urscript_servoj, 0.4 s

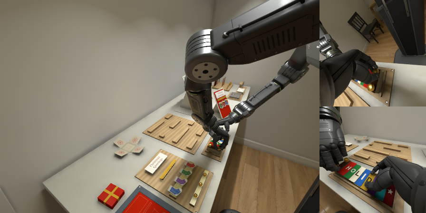R joints 0 45 -59 90 5 0 76, 320 -119 834, -8 64 -76, 99 16 2, 14, tips 14 20 104, 13 58 105, 5 36 62, -8 34 55, -17 33 50. L joints 68 8 -138 78 -37 28 71, 297 -6 849, -2 -2 -100, 70 72 -3, 10, tips 13 -26 104, 20 -50 106, 6 -48 106, -9 -35 48, -18 -35 43. Torso joints 931. Base. Camera 236 597 1296, 49 -76 -42, -84 -55 2
servoj([0.0074, 0.7826, -1.0221, 1.5638, 0.0941, 0.0087, 1.3214]) # right
rq_move(209) # right
set_thumb([0.014, 0.020, 0.104]) # right
set_index([0.013, 0.058, 0.105]) # right
set_middle([0.005, 0.036, 0.062]) # right
set_ring([-0.008, 0.034, 0.055]) # right
set_little([-0.017, 0.033, 0.050]) # right
servoj([1.1885, 0.1363, -2.4026, 1.3543, -0.6432, 0.4873, 1.2461]) # left
rq_move(223) # left
set_thumb([0.013, -0.026, 0.104]) # left
set_index([0.020, -0.050, 0.106]) # left
set_middle([0.006, -0.048, 0.106]) # left
set_ring([-0.009, -0.035, 0.048]) # left
set_little([-0.018, -0.035, 0.043]) # left
set_torso([0.931])
set_base([0.000, 0.000, 0.0000])

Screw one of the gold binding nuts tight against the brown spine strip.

servoj([-0.0012, 0.7712, -1.0128, 1.5461, 0.0855, 0.0165, 1.3121]) # right
rq_move(195) # right
set_thumb([0.002, 0.016, 0.104]) # right
set_index([0.012, 0.059, 0.105]) # right
set_middle([0.005, 0.036, 0.063]) # right
set_ring([-0.008, 0.034, 0.056]) # right
servoj([1.1690, 0.2612, -2.4688, 1.6683, -0.3979, -0.3436, 1.6309]) # left
rq_move(202) # left
set_thumb([0.013, -0.022, 0.104]) # left
set_index([0.020, -0.053, 0.105]) # left
set_middle([0.006, -0.051, 0.105]) # left
